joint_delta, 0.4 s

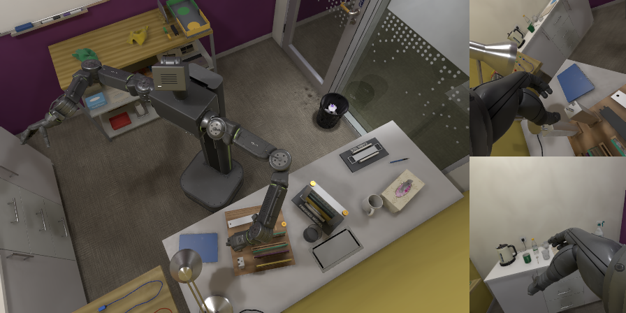R joints 91 85 -72 119 38 -60 118, 562 -402 1296, 80 28 -53, 47 -84 27, 81, tips 13 -10 103, 18 89 104, 3 90 105, -11 90 102, -24 88 86. L joints 51 94 -63 85 129 -60 -70, 420 514 1034, 2 1 -100, -68 74 -1, 38, tips 12 -14 105, 20 -65 105, 6 -65 106, -8 -34 55, -18 -33 50. Torso joints 800. Base. Camera 566 622 2291, -36 -25 -90, -53 85 -2

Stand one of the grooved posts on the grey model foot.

R500501500501500500500500 L478476479473515513461499t500500500i500500500m500500500l501500499 B500500500
